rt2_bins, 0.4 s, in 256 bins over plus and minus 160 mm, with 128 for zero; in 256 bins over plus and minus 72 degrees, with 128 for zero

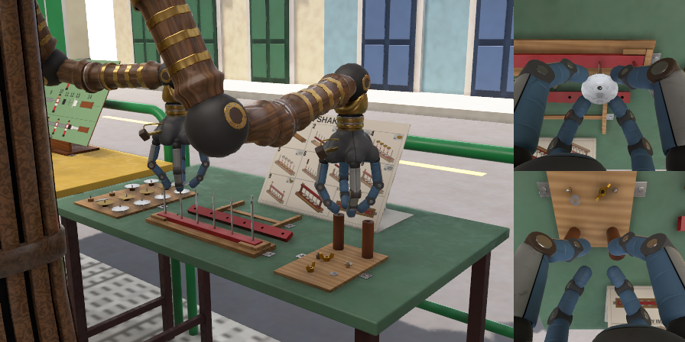R 537 -422 113, 0 0 -100, 71 70 0, 39, tips 0 -30 179, 29 0 179, 0 29 179, -29 0 179. L 422 29 119, 0 0 -100, -71 71 0, 45, tips 0 34 178, 33 0 178, 0 -31 179, -32 1 178. Base. Camera -557 -1135 520, 72 65 -24, 67 -74 -2

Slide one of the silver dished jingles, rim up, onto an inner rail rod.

0 128 128 128 128 128 128 203 128 128 128 128 128 128 128 128 128 128 128 128 128 128 81 128 128 128 215 128 128 128 128 129 128 128 128 128 128 128 128 128 128 128
